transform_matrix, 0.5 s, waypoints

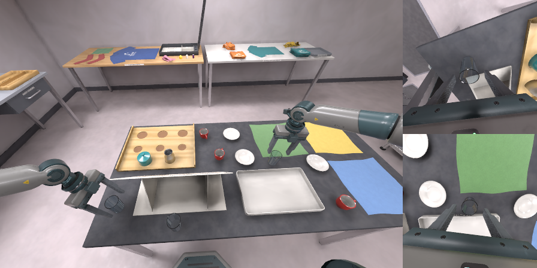R 598 -439 107, 0 0 -100, -17 -99 0, 82. L 397 345 70, -7 -37 -93, 99 -17 0, 89. Base. Camera 152 -20 728, 69 -3 -72, -5 -100 -1
right matrix: 0.986 -0.169 0.004 0.598 -0.169 -0.986 -0.004 -0.439 0.005 0.003 -1.000 0.107; gripper: 0.082
left matrix: 0.156 0.985 -0.068 0.397 0.913 -0.170 -0.372 0.345 -0.378 -0.004 -0.926 0.070; gripper: 0.089
base: 0.000 0.000 0.000

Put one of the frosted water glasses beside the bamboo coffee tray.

right matrix: 0.986 -0.169 0.004 0.599 -0.169 -0.986 -0.004 -0.439 0.005 0.003 -1.000 0.107
left matrix: 0.157 0.985 -0.066 0.397 0.913 -0.170 -0.371 0.344 -0.377 -0.001 -0.926 0.046
